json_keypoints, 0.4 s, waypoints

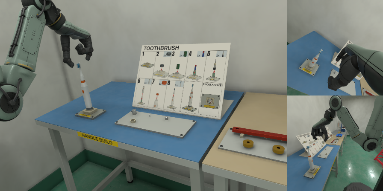R 457 172 274, 1 0 -100, 98 20 1, 42, tips 19 14 143, 20 96 141, 8 53 89, -13 49 79. Camera 48 -705 445, 59 73 -35, 74 -66 -13
{"arm": {"points": [455.3, 171.2, 394.0, 426.5, 165.4, 273.6, 486.8, 178.0, 274.3], "thumb": [18.8, 13.8, 143.3], "index": [19.8, 96.3, 140.5], "middle": [8.1, 52.6, 89.1], "ring": [-13.3, 48.6, 79.4]}}

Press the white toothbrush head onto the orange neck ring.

{"arm": {"points": [451.5, 160.4, 393.3, 410.9, 152.2, 273.2, 492.6, 168.6, 273.4], "thumb": [22.0, -1.0, 149.0], "index": [19.2, 110.7, 149.8], "middle": [8.1, 52.8, 89.1], "ring": [-13.4, 48.8, 79.2]}}
